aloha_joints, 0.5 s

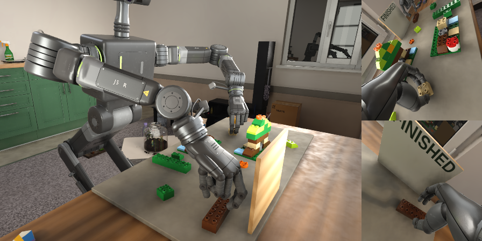R joints 106 41 -115 69 85 -39 30, 690 -296 805, 0 0 -100, 100 10 0, 41, tips 15 19 124, 24 75 125, 6 75 125, -10 40 66, -21 39 59. L joints 101 58 -110 107 91 -36 -8, 497 191 775, 0 0 -100, -58 82 0, 25, tips 15 -27 124, 24 -67 125, 6 -68 125, -10 -40 61, -21 -40 55. Torso joints 188. Base. Camera 880 -691 1117, -57 76 -31, 80 60 1
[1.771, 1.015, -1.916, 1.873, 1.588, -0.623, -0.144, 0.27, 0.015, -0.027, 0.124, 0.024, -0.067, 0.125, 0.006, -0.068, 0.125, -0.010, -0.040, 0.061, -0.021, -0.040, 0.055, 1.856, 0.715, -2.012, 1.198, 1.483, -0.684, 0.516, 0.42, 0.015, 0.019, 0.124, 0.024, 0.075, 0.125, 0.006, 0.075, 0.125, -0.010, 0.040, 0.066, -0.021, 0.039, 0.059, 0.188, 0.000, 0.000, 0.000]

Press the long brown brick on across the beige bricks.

[1.862, 0.998, -1.948, 1.979, 1.397, -0.663, 0.215, 0.11, 0.019, -0.058, 0.111, 0.022, -0.050, 0.119, 0.005, -0.053, 0.119, -0.010, -0.041, 0.057, -0.021, -0.041, 0.052, 1.857, 0.716, -2.012, 1.199, 1.482, -0.684, 0.516, 0.42, 0.015, 0.019, 0.124, 0.024, 0.075, 0.125, 0.006, 0.075, 0.125, -0.010, 0.040, 0.066, -0.021, 0.039, 0.060, 0.188, 0.000, 0.000, 0.000]
